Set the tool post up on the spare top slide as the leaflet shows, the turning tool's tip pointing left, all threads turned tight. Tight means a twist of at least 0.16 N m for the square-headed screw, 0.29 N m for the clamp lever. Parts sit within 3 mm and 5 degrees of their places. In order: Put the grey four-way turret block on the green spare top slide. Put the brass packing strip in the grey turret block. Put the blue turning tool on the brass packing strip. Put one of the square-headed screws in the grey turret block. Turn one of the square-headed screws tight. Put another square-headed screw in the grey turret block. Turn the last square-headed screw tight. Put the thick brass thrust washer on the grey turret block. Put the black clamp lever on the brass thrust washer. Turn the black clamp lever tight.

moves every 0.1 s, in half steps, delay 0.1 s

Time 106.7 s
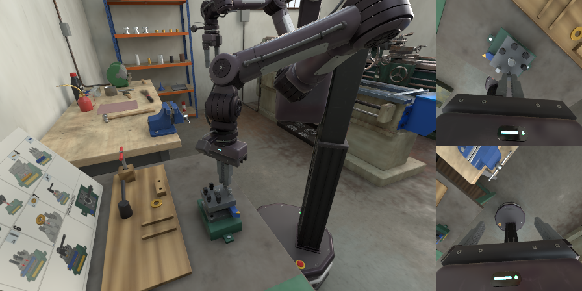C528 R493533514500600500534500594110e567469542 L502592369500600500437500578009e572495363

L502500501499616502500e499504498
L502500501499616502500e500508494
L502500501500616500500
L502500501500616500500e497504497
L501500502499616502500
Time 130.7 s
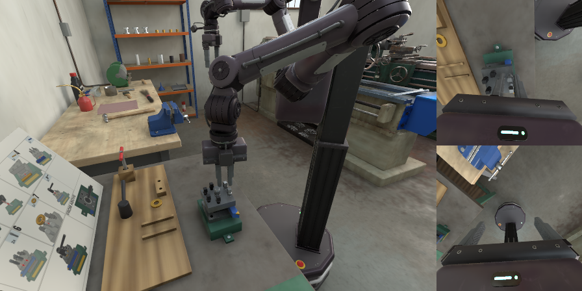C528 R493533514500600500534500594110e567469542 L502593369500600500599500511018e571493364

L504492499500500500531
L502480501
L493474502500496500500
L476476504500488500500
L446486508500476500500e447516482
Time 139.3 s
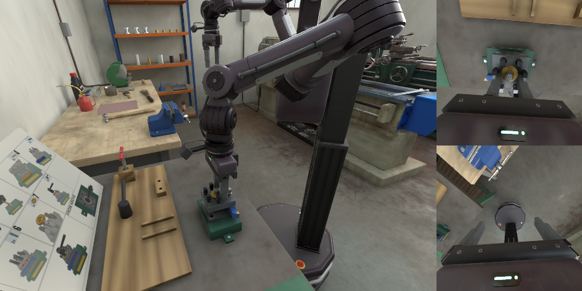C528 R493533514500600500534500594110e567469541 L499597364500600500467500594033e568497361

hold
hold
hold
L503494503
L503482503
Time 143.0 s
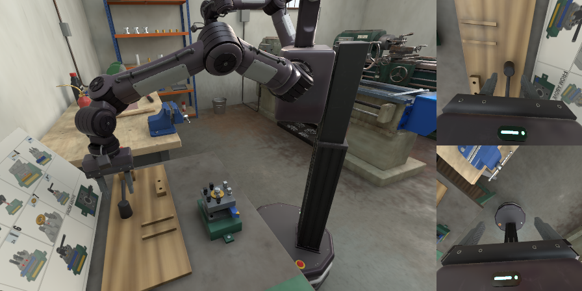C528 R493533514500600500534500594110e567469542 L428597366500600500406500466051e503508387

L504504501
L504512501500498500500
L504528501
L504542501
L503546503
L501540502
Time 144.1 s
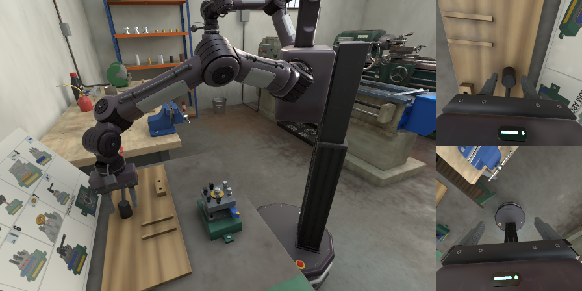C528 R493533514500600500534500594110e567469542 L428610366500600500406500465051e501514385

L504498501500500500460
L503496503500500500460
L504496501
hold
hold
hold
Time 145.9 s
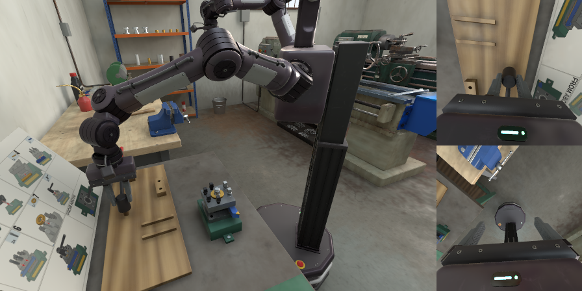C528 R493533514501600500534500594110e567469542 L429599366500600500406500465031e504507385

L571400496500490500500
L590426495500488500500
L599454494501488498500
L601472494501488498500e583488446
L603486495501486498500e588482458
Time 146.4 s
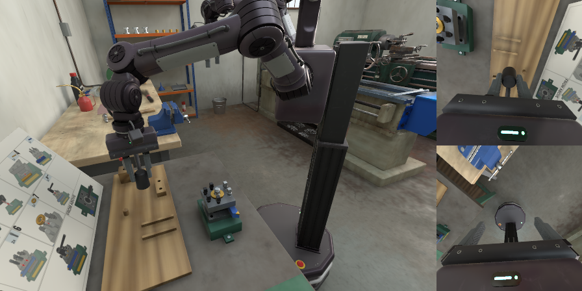C528 R493533514500600500534500594110e567469542 L452582365499600500410499456031e527497370

L609494496501486498500e592482467
L615496496500486500500e598492468
L618498494500486500500e602494476
L620496493500486500500e602490490
L618496494501486498500e601490502
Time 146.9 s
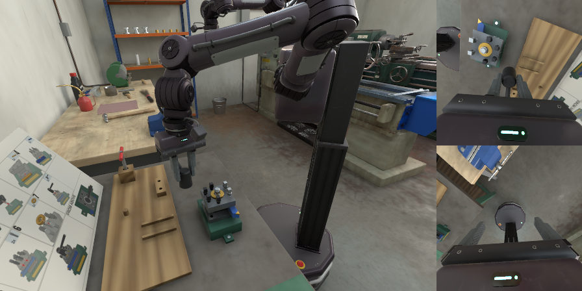C528 R493533514500600500534500594110e567469542 L479582363499600500416499445031e550494363

L592498498501488498500e577492506
L561498498501492498500
L532500498
L510504501500498500500
L502504501
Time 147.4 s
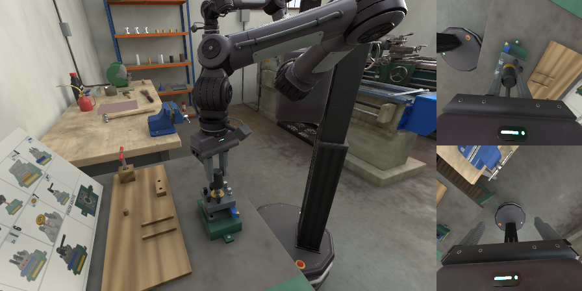C528 R493533514500600500534500594110e566469542 L497582363500600500421500439031e569492364

L502500501
L504498501
hold
hold
hold
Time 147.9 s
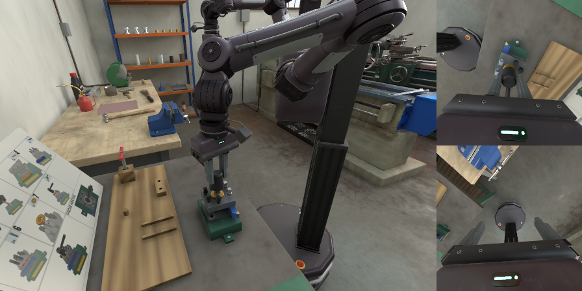C528 R493533514500600500534500594110e567469542 L497583362500600500421500439031e569493364

hold
hold
hold
L501496502
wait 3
L504500501
L506504502
L503506503
L503506503
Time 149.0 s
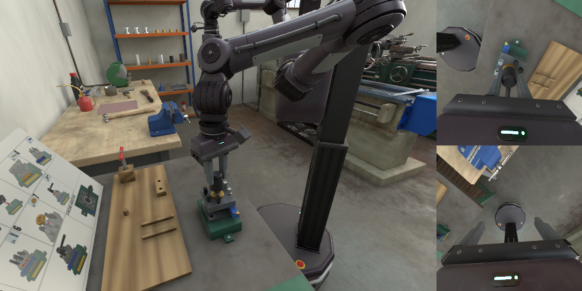C528 R493533514500600500534500594110e567469542 L497585362500600500421500439031e569493364

L504506501
L504508501
L501508502
L501504502
L504496501
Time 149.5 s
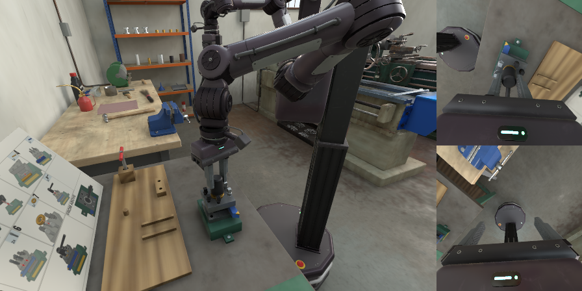C528 R493533514500600500534500594110e567469542 L497587363500600500421500439031e568494363

hold
hold
hold
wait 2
L504496501500508500500
L504496501500520500500
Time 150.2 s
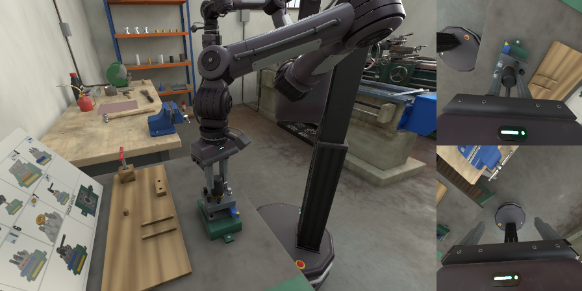C528 R493533514500600500534500594110e567469542 L497587363500600500419500441031e569494363

L504496501500546500500
L504496501500574500500
L504496501499592502500e496500501
L504496501499602502500
L504496501500606500500e493496502
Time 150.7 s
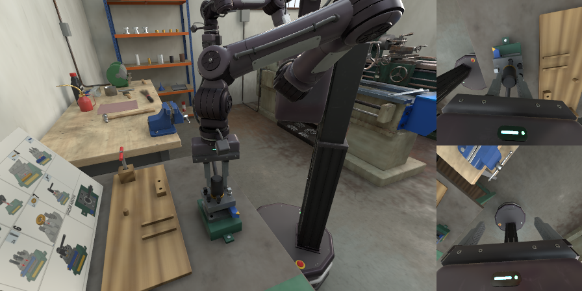C528 R493533514500600500534500594110e567469542 L496587363500600500400500499031e568492364

L504496501500608500500e495508495
L504496501499608502500
L504496501499608502500e497504497
L504496501500608500500
L504496501500608500500e495504497
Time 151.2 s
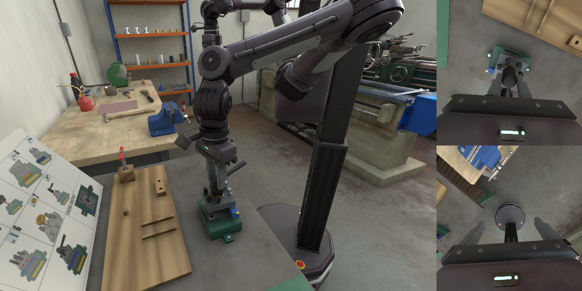C528 R493533514500600500534500594110e567469542 L496587363500600500459500591031e568492365

L504496501500608500500e498508493
L504496501500608500500
L504496499500606500500e496500499
L504496499500602500500
L504496499500584500500e495494503
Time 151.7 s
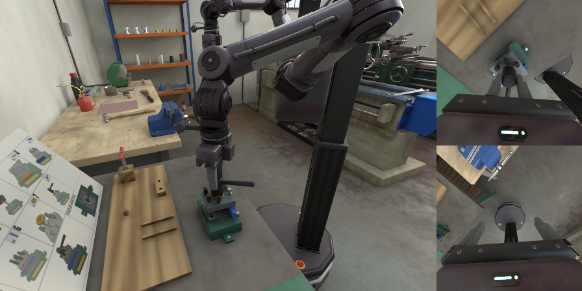C528 R493533514500600500534500594110e567469542 L496588363500600500557500582031e568492365

L504496499500560500500e497504497
L504496499500534500500e498512491
L504498499500514500514
Le496508493
hold
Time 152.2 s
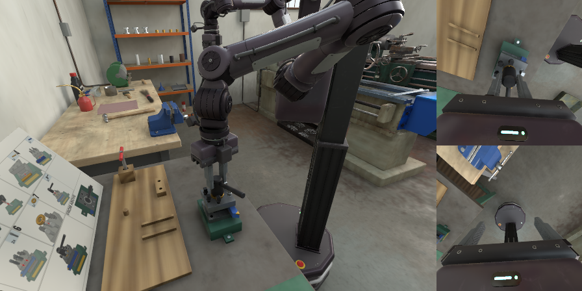C528 R493533514500600500534500594110e567469542 L497588363500600500579500561038e568494363

hold
L501500504
L494500513
L485500525
L473500540
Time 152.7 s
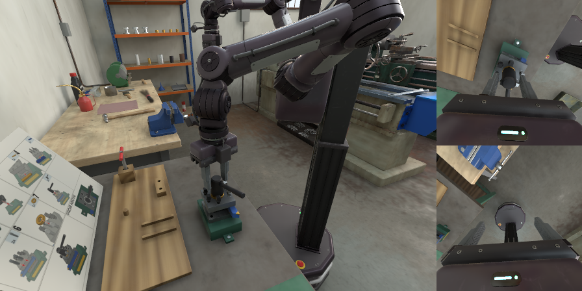C528 R493533514500600500534500594110e566469542 L496588364500600500579500561045e568494363

L466502549
L473502540
L485500523500500500460
L495498511499500502460
L501496502499500502460
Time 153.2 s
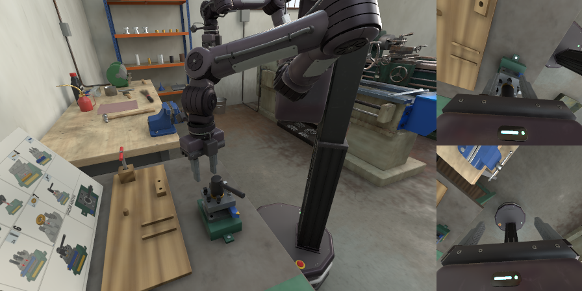C528 R493533514500600500534500594110e567469542 L488589373500600500579500561045e559497361

L504496501
L504498501500500500460
L501500502500500500472
hold
hold
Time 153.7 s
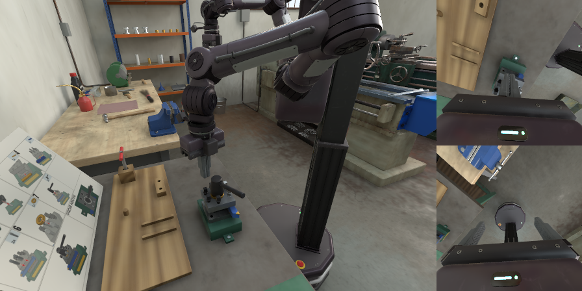C528 R493533514500600500534500594110e567469542 L488589374500600500579500561000e559497361

hold
hold
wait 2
L513498506
L528498512
L548496513
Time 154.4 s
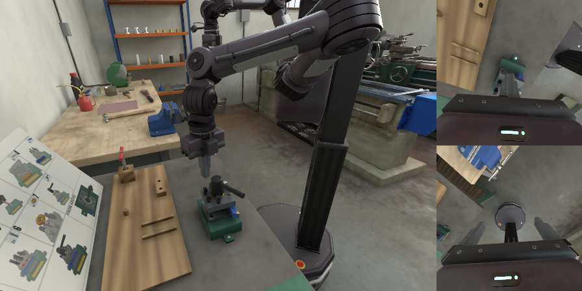C528 R493533514500600500534500594110e567469542 L490589374500600500579500561000e562496361

L568496508
L579498484
L575498458e575504514
L554498438e555518504
L529500429e524508502
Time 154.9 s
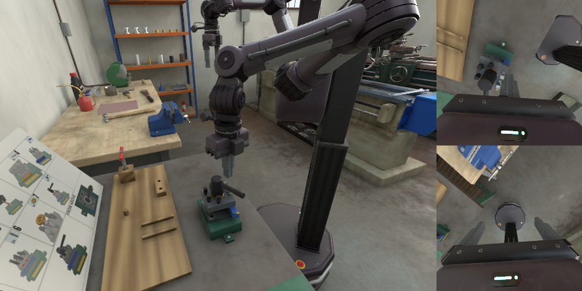C528 R494533514500600500534500594110e567469542 L508588369499600500579501561000e581496365

L507500438e498498499
L494500453
L491498471
L493496481
L490496483
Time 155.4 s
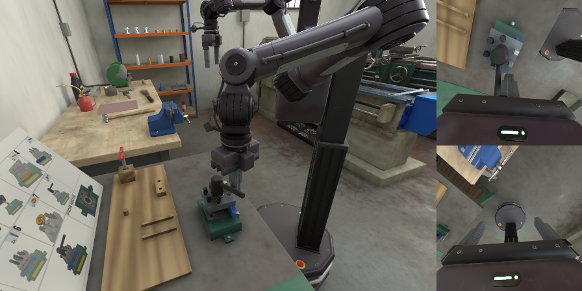C528 R493533514500600500534500594110e566469542 L508589356500600500579500561000e579496364

L482498481
L465500476
L446500477e441500488
L429498495e426504488
L419498517
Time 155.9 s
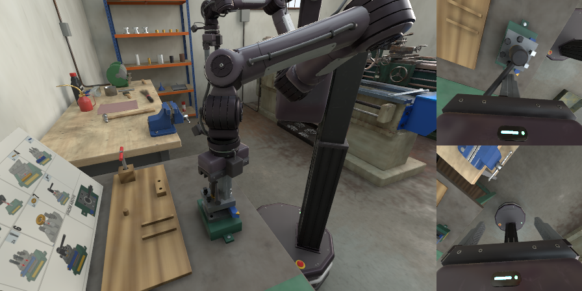C528 R493533514500600500534500594110e566469542 L498588350500600500579500561000e566496362

L431498539
L455498558e455504498
L484496576e475488508
L508496587e493482511
L533496577e517488507
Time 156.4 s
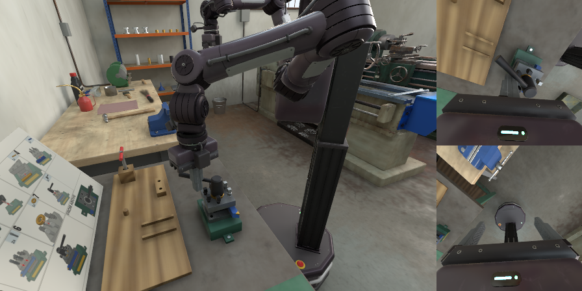C528 R493533514500600500534500594110e567469542 L484588365500600500579500561000e556495362

L554498560e538494504
L574498534e560502502
L587498507e577500506
L582498481e577494515
L568498456e565500513
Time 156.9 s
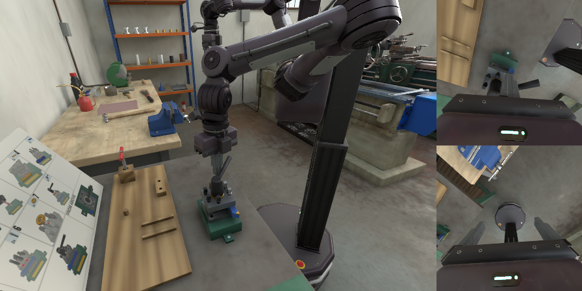C528 R493533514500600500534500594110e567469542 L502588374499600500579501561000e575494364

L544498435e539502510
L521500421e511498507
L490500421
L465498429
L441498449
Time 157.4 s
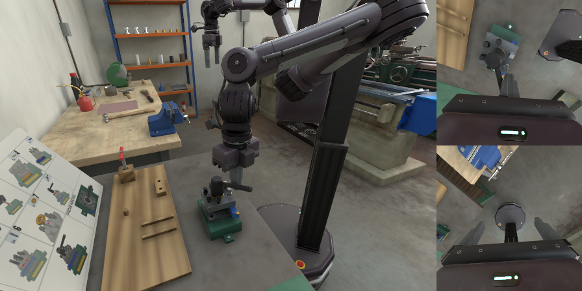C528 R493533514500600500534500594110e566469541 L507588355500600500579500561000e576494365

L427498472
L420498503
L425498532
L444496555e445504498
L466496572e464496505
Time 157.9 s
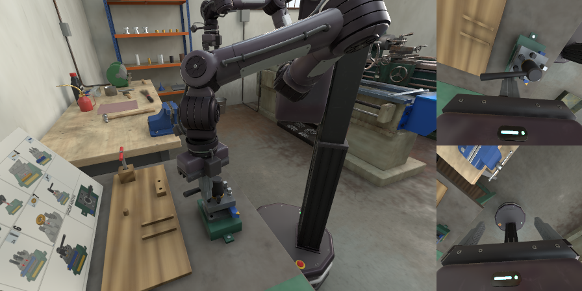C528 R493533514500600500534500594110e567469542 L487589354500600500579499561000e557496361

L497498582
L525498583
L550496567
L569498545
L583498516e569500504
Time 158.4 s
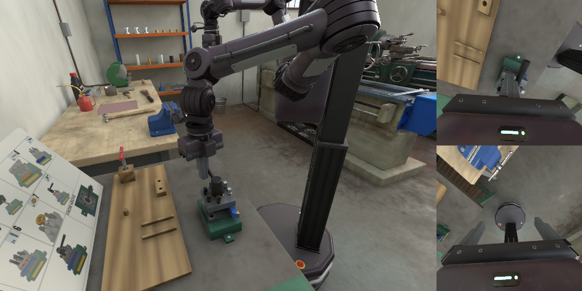C528 R493533514500600500534500594110e567469542 L491588374500600500579501561000e564495362

L588498489e582500510
L574498464
L554498446e548500513
L526498426e520504503
L500500415
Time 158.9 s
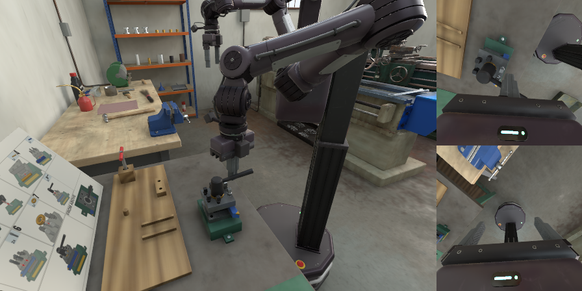C528 R494533514500600500534500594110e566469542 L508588368499600500579501561000e580495365

L473500424
L451498443
L432498467
L419498493
L422498520
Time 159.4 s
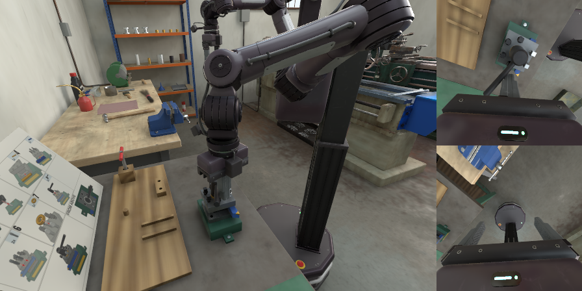C528 R493533514500600500534500594110e566469542 L496588350500600500579500561000e565496361

L437498543e438502498
L459496561e458496503
L481496571
L501498566
L514498556
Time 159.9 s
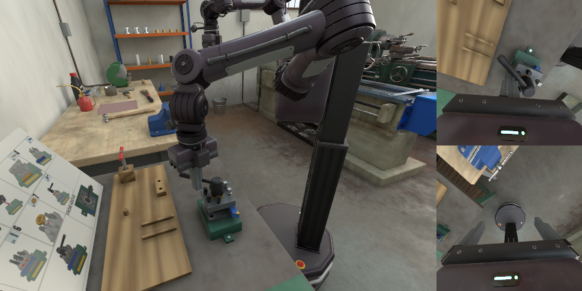C528 R493533514500600500534500594110e567469542 L483588364500600500579500561000e556497361

L518498540
L518498526
L516498517
L515498514
L515498514
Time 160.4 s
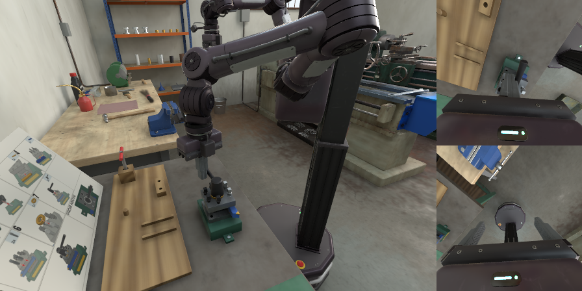C528 R493533514500600500534500594110e567469542 L487588372499600500579501561000e558497361

L515498514
L515498514
hold
L511498511
hold
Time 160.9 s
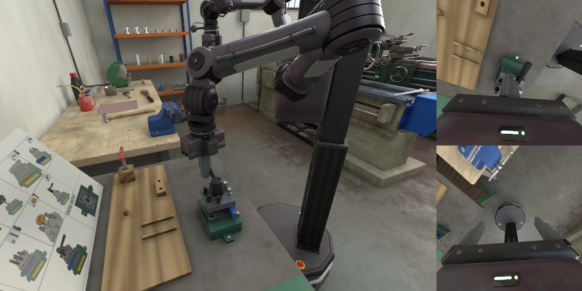C528 R493533514500600500534500594110e567469542 L488588373499600499579501561000e560497361

hold
L501498502
L493496496
L489484493e483488508
L491468489e490472520
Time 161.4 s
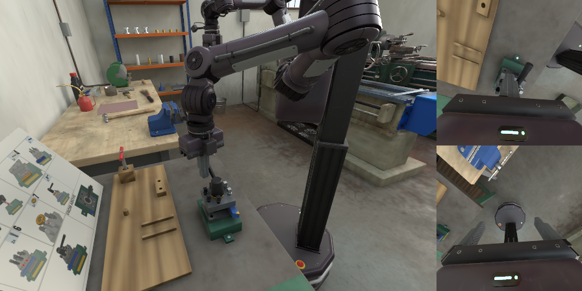C528 R494533514500600500534500594110e567469542 L487587372500600500579500561000e558496362

L496442493e502466523
L501416498500500500540
L502402501500500500540
L504404501500500500540
L503426503500500500540
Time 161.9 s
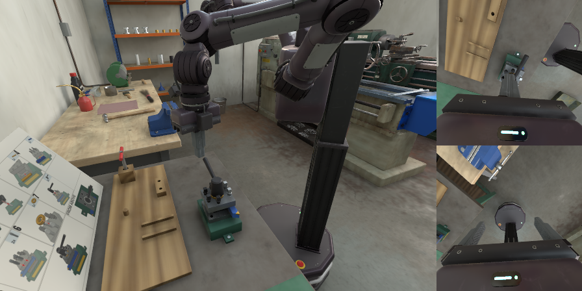C528 R493533514500600500534500594110e567469542 L486568371500600500579500561006e561488367

L501450502500500500540
L502474501500500500540
L502492501500500500538
hold
L504498501
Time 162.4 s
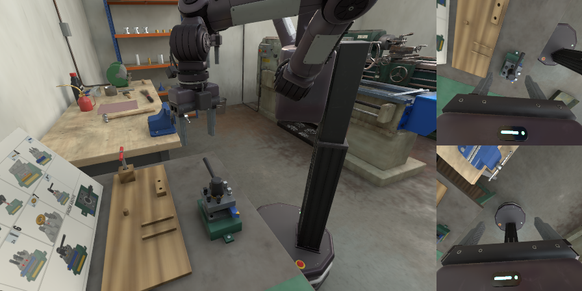C528 R493533514500600500534500594110e566469542 L486558371500600500579500561080e562483372

hold
hold
hold
hold
hold
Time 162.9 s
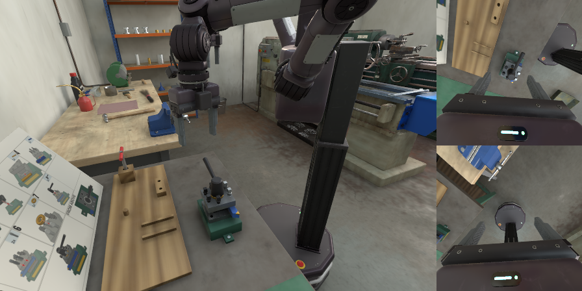C528 R493533514500600500534500594110e566469542 L486558371500600500579500561080e562483372

hold
hold
hold
hold
hold
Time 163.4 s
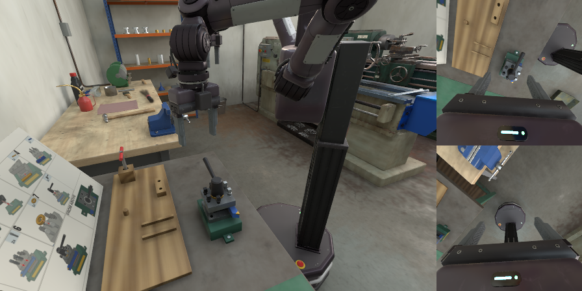C528 R493533514500600500534500594110e566469542 L486558371500600500579500561080e562483372

done
